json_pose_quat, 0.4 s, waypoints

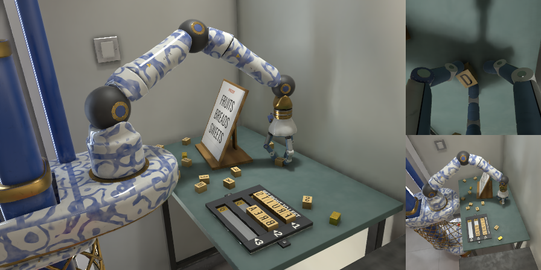R 605 -17 24, 0 0 -100, 73 -68 0, 35, tips 0 -25 147, 22 13 146, -23 14 147. Base. Camera -68 -804 523, 40 84 -36, 89 -46 -8
{"arm": {"position": [0.605, -0.017, 0.024], "rotation": [0.001, -0.917, -0.399, 0.000], "gripper": 0.035, "thumb": [0.000, -0.025, 0.147], "index": [0.022, 0.013, 0.146], "middle": [-0.023, 0.014, 0.147]}, "base": [0.000, 0.000, 0.000]}

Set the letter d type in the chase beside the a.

{"arm": {"rotation": [0.000, -0.915, -0.403, 0.001], "gripper": 0.016, "thumb": [0.000, -0.019, 0.145], "index": [0.016, 0.009, 0.144], "middle": [-0.017, 0.010, 0.144]}}
